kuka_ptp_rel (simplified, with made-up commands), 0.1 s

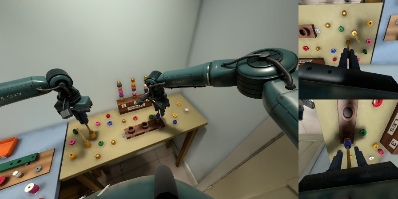R joints 100 -1 -121 69 -80 69 -66, 530 -1 888, 14 -14 -98, 73 68 0, 36. L joints 85 72 -90 114 -93 86 -124, 400 331 927, 0 0 -100, -23 97 0, 7. Torso joints 392. Base. Camera 113 10 1328, 75 8 -65, 11 -99 0

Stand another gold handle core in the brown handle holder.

R: PTP_REL {A1 -1.42, A2 1.82, A3 0.62, A4 -2.57, A5 1.11, A6 -0.06, A7 -3.98}
R: GRIP(39.9)
L: PTP_REL {A1 0.50, A2 -3.10, A3 0.73, A4 -0.43, A5 0.53, A6 1.13, A7 2.63}
L: GRIP(0.0)
